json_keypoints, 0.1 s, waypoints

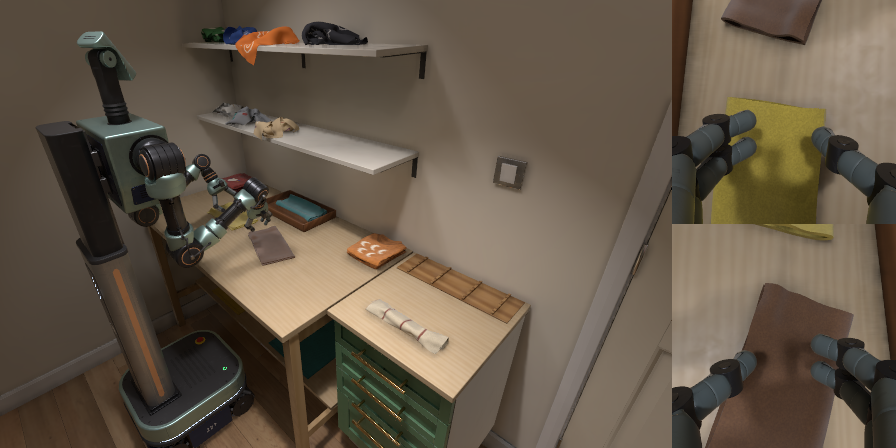R 423 -110 90, 22 45 -87, 97 0 24, 41, tips 0 -30 146, 12 28 147, -12 28 147. L 424 110 92, 21 -45 -87, -97 0 -24, 42, tips 0 30 146, 12 -29 147, -12 -29 147. Base. Camera -274 -1313 816, 60 64 -48, 72 -70 -3
{"right": {"points": [397.2, -163.5, 194.2, 393.8, -109.4, 82.8, 453.2, -109.7, 97.7], "thumb": [0.0, -29.9, 146.0], "index": [11.5, 28.4, 146.9], "middle": [-11.5, 28.3, 147.1]}, "left": {"points": [399.2, 164.3, 195.9, 394.4, 110.5, 84.4, 454.5, 110.4, 99.0], "thumb": [0.0, 30.0, 145.8], "index": [11.5, -28.9, 146.8], "middle": [-11.5, -29.0, 146.9]}, "base": [0.0, 0.0, 0.000]}

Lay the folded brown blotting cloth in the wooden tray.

{"right": {"points": [396.6, -163.6, 194.6, 393.7, -109.5, 83.3, 452.5, -109.5, 98.3], "thumb": [0.0, -30.0, 146.0], "index": [11.5, 27.9, 146.9], "middle": [-11.5, 28.4, 147.0]}, "left": {"points": [397.8, 164.3, 196.5, 394.0, 110.6, 85.0, 453.3, 110.2, 99.9], "thumb": [0.0, 30.1, 145.8], "index": [11.5, -29.1, 146.8], "middle": [-11.5, -29.1, 146.8]}, "base": [0.3, 0.5, 0.000]}
